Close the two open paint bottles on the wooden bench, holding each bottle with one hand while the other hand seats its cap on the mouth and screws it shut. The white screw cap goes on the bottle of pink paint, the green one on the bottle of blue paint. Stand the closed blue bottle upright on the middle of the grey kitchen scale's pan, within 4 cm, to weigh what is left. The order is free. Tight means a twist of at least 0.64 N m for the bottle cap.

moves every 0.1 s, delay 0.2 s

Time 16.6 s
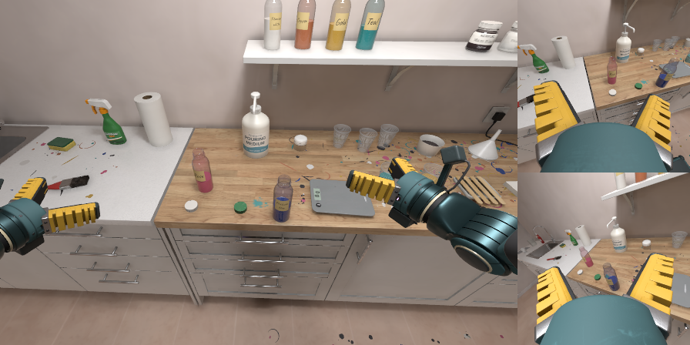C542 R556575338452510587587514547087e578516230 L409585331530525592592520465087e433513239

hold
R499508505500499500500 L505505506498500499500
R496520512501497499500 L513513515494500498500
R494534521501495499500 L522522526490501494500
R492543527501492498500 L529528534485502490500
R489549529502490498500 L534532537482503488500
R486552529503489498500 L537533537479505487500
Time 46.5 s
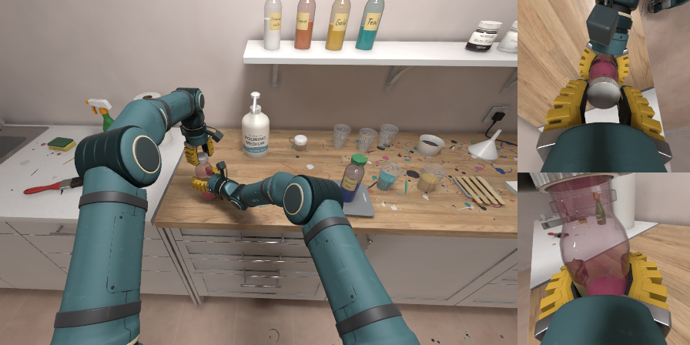C542 R450646411421507560561500580051e528589330 L454621409500600500432500427041e446559326

L499506501500557500500
L500506501500556500500
L500506501500557500500
L500506500500556500500e489506501
L500506500500558500500
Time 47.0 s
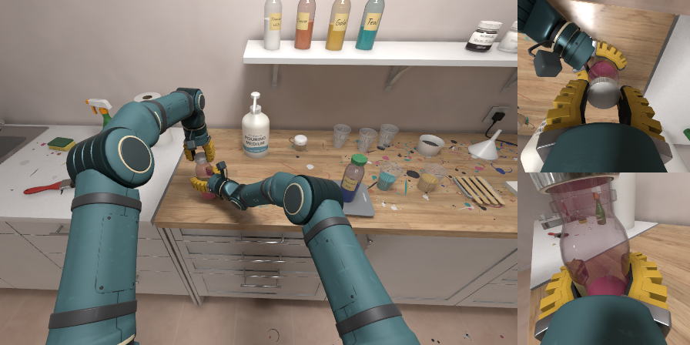C542 R450646411421507560561500580051e528589330 L454621409500600500402500520041e443560326

L500506500500557500500
L500506501500556500500
L500506500500556500500
L500506500500557500500
L500506500500558500500
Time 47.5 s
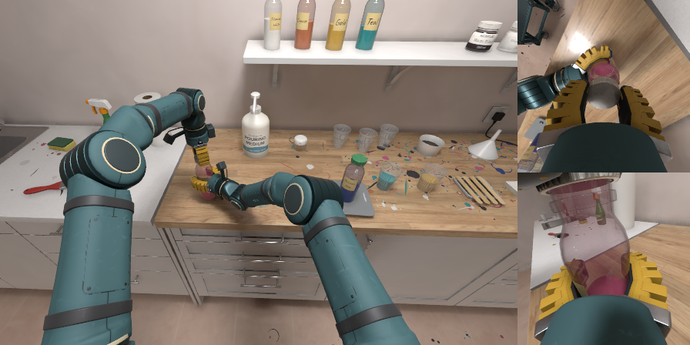C542 R450646411421507560561500580051e528589330 L454621408500600500456499590041e438562326

L500507500500556500500
L500506500500556500500
L500506500500556500500
L500506500499549500500
L500506500500540500500
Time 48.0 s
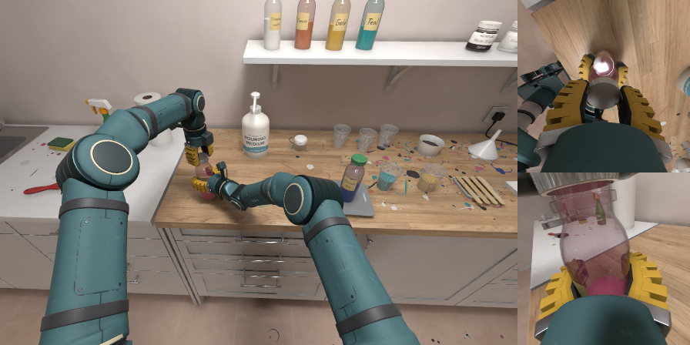C542 R450646411421507560561500580051e528589330 L454621409500600501561499579041e435564326

L500506500500534500500
L500506500500530500500
L500506500499524500500
L500506500499521500500
R500500500500498499500 L499506500500520500500
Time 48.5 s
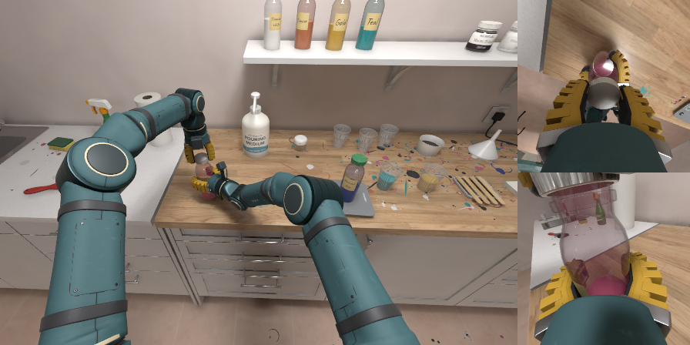C542 R450646411421507560561500580051e528589330 L454621409500600501598499521041e433566326

L499506500500519500500
R500500500500497499500 L499506500500515500500
R500500501500499500500 L500501501500499500500
hold
hold
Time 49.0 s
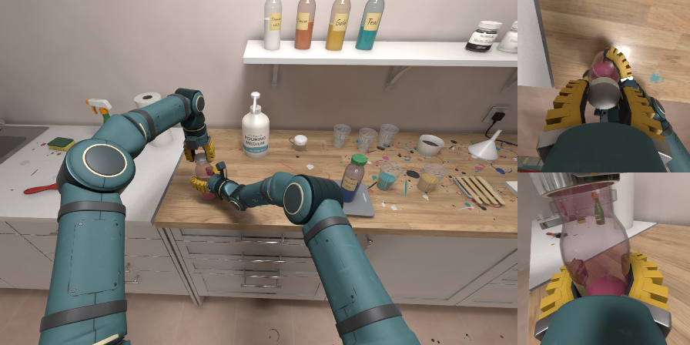C542 R450646411422507562562500579051e528588330 L454621409501600501600499493041e433567327

hold
hold
R500500500500502499500 L500501500500499500523
hold
hold
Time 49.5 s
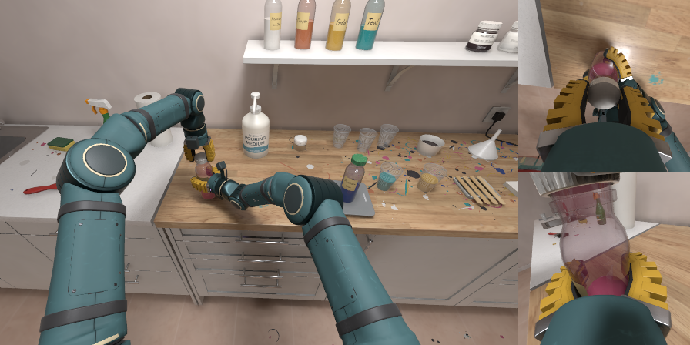C542 R450646411421507560560500580051e528589330 L454621409501600501600499495041e433566326

L500501500
hold
hold
R500501500500500501527 L500499500
L500489500
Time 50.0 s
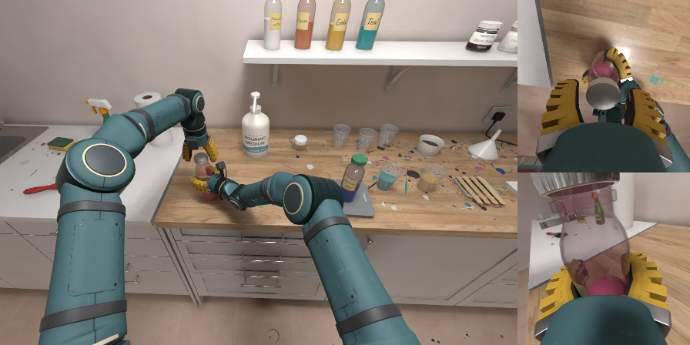C542 R450646411422508562562499579051e528588330 L454622408501600501600499496063e433566326

L500475499500500500524
L500465492505500500500
R500500500 L501462482512500500500
L499468473518500501500
L500479468520500501500
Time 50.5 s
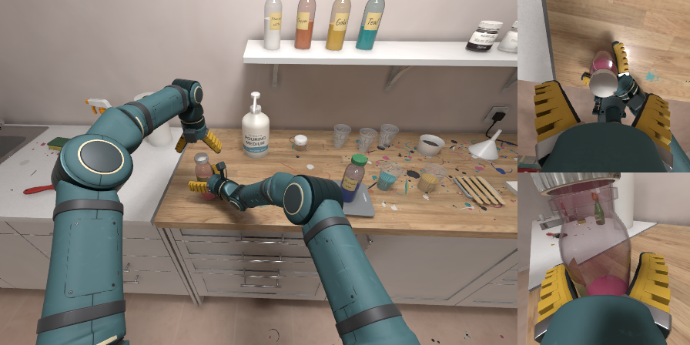C542 R450646411421507562562500579086e528589330 L454613407501600503600499496087e432561323

R505500497 L501488466520500500500
R514500490 L502492468518500500500
R523499483499500499500 L502493470515500500500
R530498477 L502495474511501500500
R532496476497500496500 L501497482506501500500
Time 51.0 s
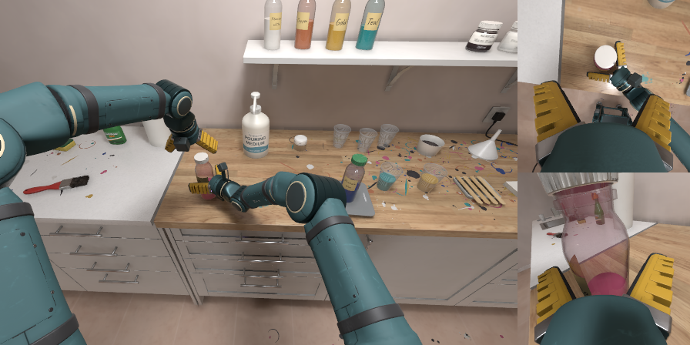C542 R453646409422507562562500579087e530586330 L454602392500593537600502497087e421536298

R531493478494500492500 L500499492502500500500
R527487481492499489500
R523485483492499489500
R519486485493500490500
R514489488495500493500
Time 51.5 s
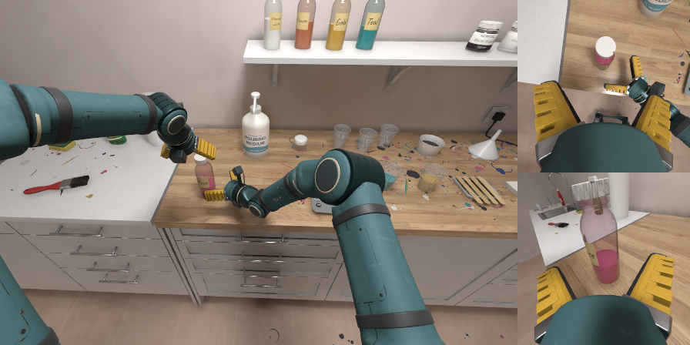C542 R468643398423519561562500579087e542569327 L454600384500588547600502497087e420529288

R510491492496500496500
R505496497498499498500
hold
hold
hold
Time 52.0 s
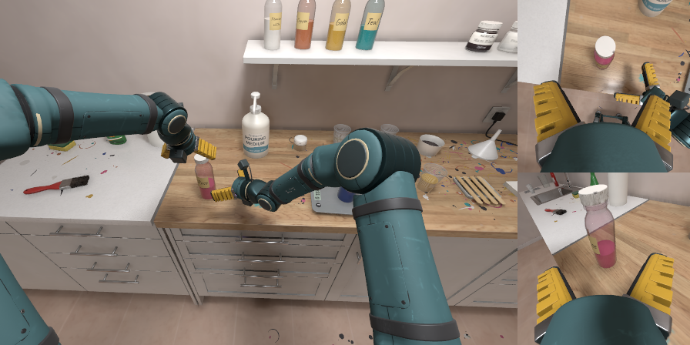C542 R475637392426533558562500579087e546557321 L454600384500588547600502497087e420529289

hold
hold
R499500499
hold
hold
hold
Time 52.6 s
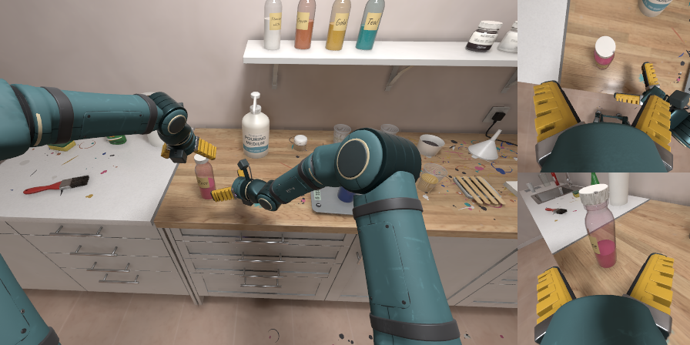C542 R475637392425533558561500579087e546557321 L454600384500588547600502497087e420529289

hold
hold
hold
hold
hold
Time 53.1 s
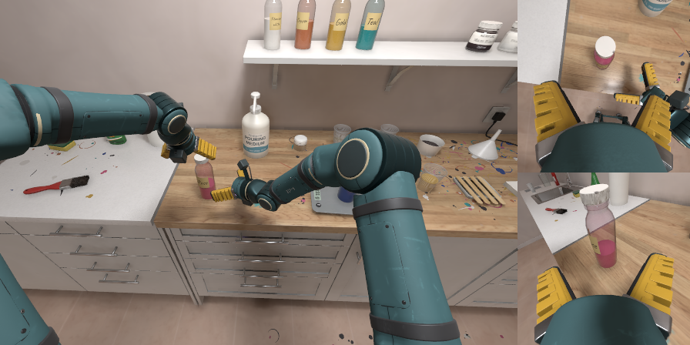C542 R475637392425533558561499579087e546557321 L454600384500588547600502497087e420529289

hold
hold
hold
hold
hold
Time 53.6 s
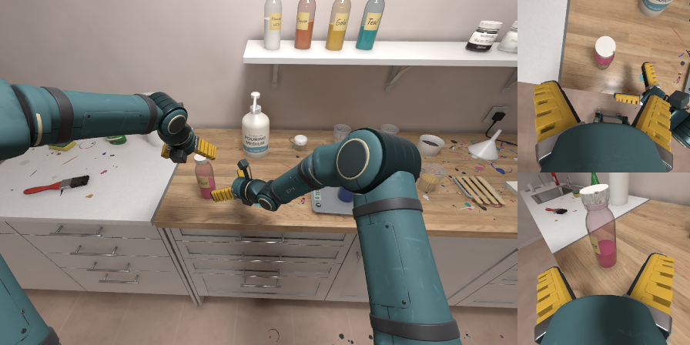C542 R475637392425533558561499579087e546557321 L454600384500588547600502497087e420529289

done
